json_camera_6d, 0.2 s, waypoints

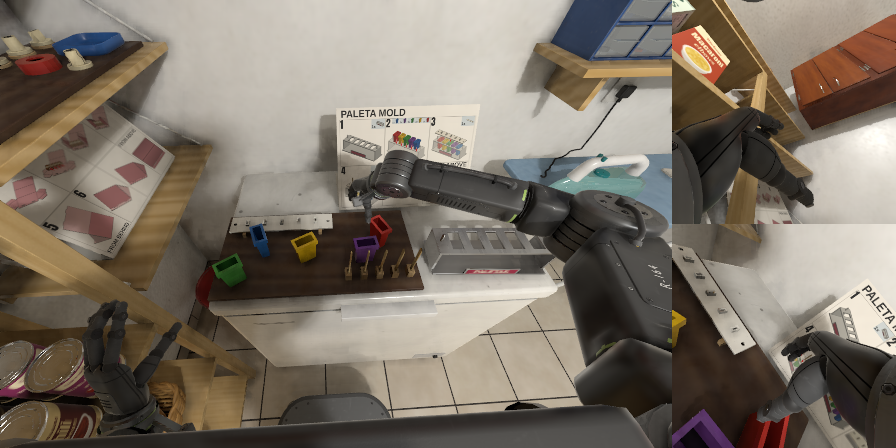R 64 -43 634, 0 64 77, -39 -71 59, 73, tips 13 -4 105, 20 82 105, 5 82 105, -8 34 56, -18 33 50. L -280 144 365, 10 -80 59, 30 59 75, 81, tips 13 10 103, 18 -89 104, 3 -90 105, -11 -90 102, -24 -88 86. Base. Head -3 50. Camera 588, 0 -64 -77
{"right": {"position": [0.064, -0.043, 0.634], "rotation": [-0.919, 0.303, -0.250, -0.393, -0.709, 0.586], "gripper": 0.073, "thumb": [0.013, -0.004, 0.105], "index": [0.020, 0.082, 0.105], "middle": [0.005, 0.082, 0.105], "ring": [-0.008, 0.034, 0.056], "little": [-0.018, 0.033, 0.050]}, "left": {"position": [-0.280, 0.144, 0.365], "rotation": [0.949, -0.099, -0.299, 0.299, 0.589, 0.751], "gripper": 0.081, "thumb": [0.013, 0.010, 0.103], "index": [0.018, -0.089, 0.104], "middle": [0.003, -0.090, 0.105], "ring": [-0.011, -0.090, 0.102], "little": [-0.024, -0.088, 0.086]}, "base": [0.000, 0.000, 0.000], "head": [-0.050, 0.880]}

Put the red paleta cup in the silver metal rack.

{"right": {"position": [0.089, -0.030, 0.628], "rotation": [-0.901, 0.334, -0.276, -0.433, -0.694, 0.575], "gripper": 0.073, "thumb": [0.013, -0.004, 0.105], "index": [0.020, 0.083, 0.106], "middle": [0.005, 0.082, 0.105], "ring": [-0.008, 0.034, 0.056], "little": [-0.018, 0.033, 0.050]}, "left": {"position": [-0.280, 0.144, 0.365], "rotation": [0.949, -0.099, -0.299, 0.298, 0.589, 0.751], "gripper": 0.081, "thumb": [0.013, 0.010, 0.103], "index": [0.018, -0.089, 0.104], "middle": [0.003, -0.090, 0.105], "ring": [-0.011, -0.090, 0.102], "little": [-0.024, -0.088, 0.086]}, "base": [0.000, 0.000, 0.000], "head": [-0.047, 0.880]}
